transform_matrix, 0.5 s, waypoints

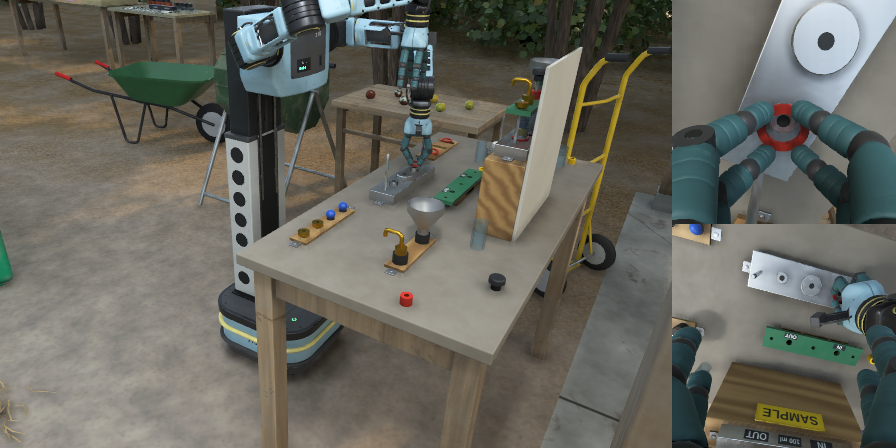R 511 -93 1179, 0 0 -100, -22 97 0, 112, tips 19 -66 131, 19 66 131, -19 66 131, -19 -66 131. L 490 38 909, 0 0 -100, -92 -39 0, 11, tips 20 12 132, 19 -15 132, -19 -14 132, -19 13 132. Base. Camera 1077 -1448 1481, -45 77 -46, 86 51 3
right matrix: -0.975 -0.223 0.000 0.511 -0.223 0.975 0.004 -0.093 -0.001 0.004 -1.000 1.179; gripper: 0.112; thumb: 0.019 -0.066 0.131; index: 0.019 0.066 0.131; middle: -0.019 0.066 0.131; ring: -0.019 -0.066 0.131
left matrix: 0.389 -0.921 0.001 0.490 -0.921 -0.389 -0.001 0.038 0.001 -0.001 -1.000 0.909; gripper: 0.011; thumb: 0.020 0.012 0.132; index: 0.019 -0.015 0.132; middle: -0.019 -0.014 0.132; ring: -0.019 0.013 0.132
base: 0.000 0.000 0.000

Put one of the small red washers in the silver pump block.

right matrix: -0.975 -0.223 0.000 0.511 -0.223 0.975 0.003 -0.094 -0.001 0.003 -1.000 1.179
left matrix: 0.389 -0.921 0.001 0.489 -0.921 -0.389 0.000 0.038 0.001 -0.001 -1.000 0.897; gripper: 0.000; thumb: 0.019 0.004 0.129; index: 0.019 -0.003 0.128; middle: -0.019 -0.002 0.128; ring: -0.019 0.002 0.128
